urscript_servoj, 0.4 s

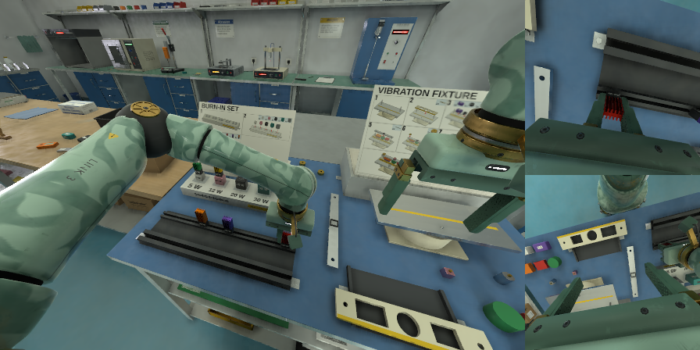R joints 137 43 -103 115 -97 110 -146, 413 -175 238, 0 0 -100, 0 100 0, 110. L joints 109 14 -114 100 118 -79 106, 451 34 4, -1 1 -100, -1 100 1, 25. Torso joints 273. Base. Camera 175 24 457, 74 22 -63, 28 -96 0
servoj([2.3862, 0.7548, -1.8033, 2.0136, -1.6869, 1.9190, -2.5563]) # right
rq_move(0) # right
servoj([1.9014, 0.2502, -1.9978, 1.7499, 2.0540, -1.3843, 1.8473]) # left
rq_move(197) # left
set_torso([0.273])
set_base([0.000, 0.000, 0.0000])

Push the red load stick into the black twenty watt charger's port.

servoj([2.3863, 0.7545, -1.8030, 2.0141, -1.6868, 1.9190, -2.5555]) # right
servoj([1.9427, 0.2644, -1.9829, 1.7665, 2.1020, -1.4096, 1.8457]) # left
rq_move(254) # left
set_base([0.000, 0.000, 0.0002])
